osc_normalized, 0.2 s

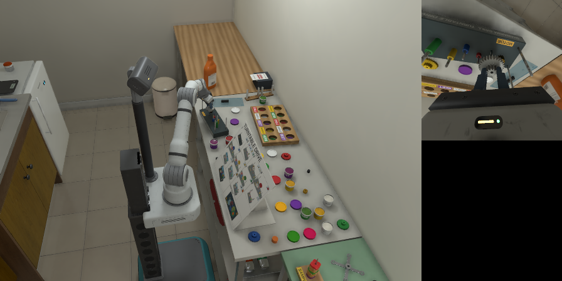R 366 657 128, 35 20 -92, -48 88 1, 21. Base. Camera -1 -1125 1462, 15 72 -67, 98 -20 1

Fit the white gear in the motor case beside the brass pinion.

[-0.010, 0.004, -0.072, 0.000, 0.000, 0.000, 0.69, 0.000, 0.000, 0.000]
